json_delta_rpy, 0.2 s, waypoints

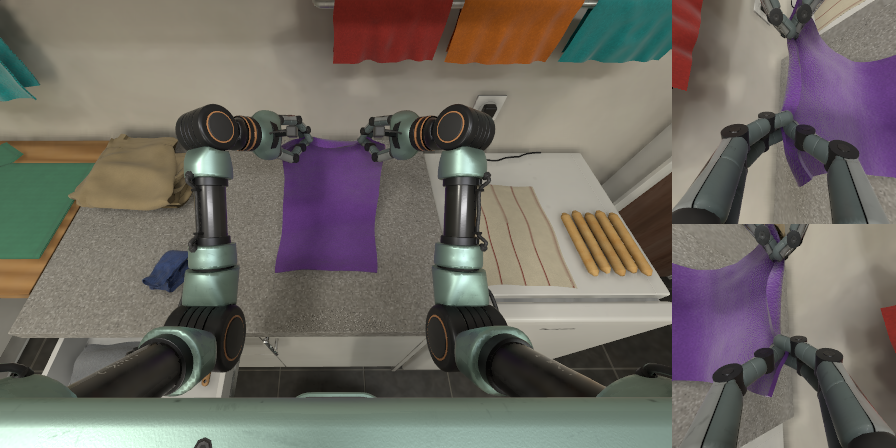R 653 -68 380, 59 56 -57, 70 0 72, 0, tips 0 -8 146, 12 -3 145, -12 4 147. L 652 69 381, 59 -56 -58, -69 0 -72, 0, tips 0 8 144, 12 1 144, -12 -6 146. Base. Head 0 56. Camera 132 0 829, 55 0 -83, 0 -100 0

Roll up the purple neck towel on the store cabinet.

{"right": {"position": {"x": -4.1, "y": 0.1, "z": 2.3}, "rotation": {"roll": 0.0, "pitch": -0.1, "yaw": 0.0}, "thumb": {"thumb_x": 0.0, "thumb_y": 17.4, "thumb_z": -9.2}, "index": {"index_x": 0.0, "index_y": -8.7, "index_z": -4.5}, "middle": {"middle_x": 0.0, "middle_y": -14.7, "middle_z": -7.3}}, "left": {"position": {"x": -4.0, "y": 0.0, "z": 2.4}, "rotation": {"roll": 0.0, "pitch": -0.1, "yaw": 0.0}, "thumb": {"thumb_x": 0.0, "thumb_y": -11.1, "thumb_z": -5.4}, "index": {"index_x": 0.0, "index_y": 5.1, "index_z": -2.5}, "middle": {"middle_x": 0.0, "middle_y": 11.3, "middle_z": -5.4}}, "base": {"forward": -2.2, "left": -0.1, "turn_left": 0.0}}
